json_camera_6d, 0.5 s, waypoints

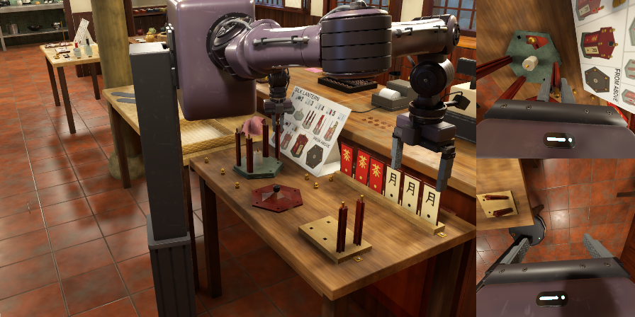R 377 32 932, 4 91 41, 45 35 -82, 110. L 163 -124 1826, 3 91 41, 100 -6 5, 19. Base. Camera 826, -4 -91 -41
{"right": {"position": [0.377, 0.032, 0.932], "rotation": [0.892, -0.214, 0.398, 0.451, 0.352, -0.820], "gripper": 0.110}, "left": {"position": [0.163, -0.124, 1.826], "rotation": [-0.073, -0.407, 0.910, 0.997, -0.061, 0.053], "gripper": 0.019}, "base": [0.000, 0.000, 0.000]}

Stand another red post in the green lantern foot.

{"right": {"position": [0.377, 0.032, 0.932], "rotation": [0.892, -0.214, 0.398, 0.451, 0.354, -0.820], "gripper": 0.110}, "left": {"position": [0.163, -0.120, 1.829], "rotation": [-0.075, -0.409, 0.909, 0.997, -0.063, 0.054], "gripper": 0.009}, "base": [0.000, 0.000, 0.000]}
